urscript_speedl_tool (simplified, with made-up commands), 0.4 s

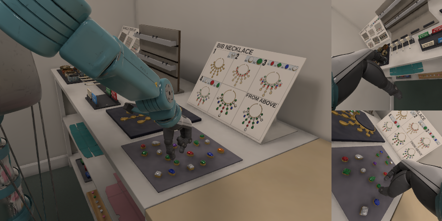R 33 377 604, 0 100 0, 65 0 76, 14, tips 15 27 124, 16 67 125, 6 44 74. L -602 180 1129, 0 100 0, -51 0 -86, 96, tips 15 12 123, 21 -106 124, 4 -106 125. Base. Camera 418, 0 39 92, 100 0 0

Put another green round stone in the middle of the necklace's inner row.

right: speedl(in_tool([0.000, 0.001, 0.051, 0.00, 0.00, -0.02]), a=5)
right: rq_move(218)
right: set_thumb([0.000, 0.000, 0.000])
right: set_index([0.000, 0.000, 0.000])
right: set_middle([0.000, 0.000, 0.000])
left: speedl(in_tool([0.000, 0.000, 0.000, 0.00, 0.00, 0.00]), a=5)
left: rq_move(0)
left: set_thumb([0.000, 0.000, 0.000])
left: set_index([0.000, 0.000, 0.000])
left: set_middle([0.000, 0.000, 0.000])
set_base([0.000, 0.000, 0.000])
